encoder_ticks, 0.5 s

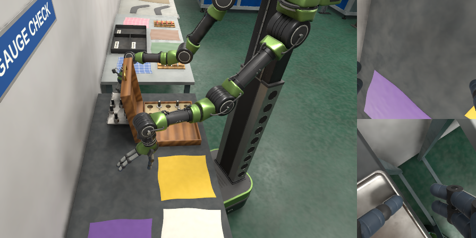R joints 34 20 63 35 -64 88, 574 -512 24, 11 -25 -96, -75 -65 8, 33, tips 0 -25 145, 12 25 146, -12 25 146. L joints 0 37 56 0 -104 0, 727 222 135, 48 0 -88, -88 0 -48, 126, tips 0 75 145, 12 -74 147, -12 -74 147. Torso joints 781. Base. Camera 919 875 1015, -38 -65 -66, -89 45 7
2440,2279,2760,2444,1319,3052,33,0,-25,145,12,25,146,-12,25,146,2048,2467,2688,2048,860,2048,126,0,75,145,12,-74,147,-12,-74,147,781,0,0,2048

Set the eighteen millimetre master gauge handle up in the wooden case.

2460,2291,2739,2444,1318,3033,20,0,-17,143,12,25,147,-12,25,146,2047,2468,2687,2048,860,2050,126,0,75,145,12,-74,147,-12,-74,147,781,0,0,2048
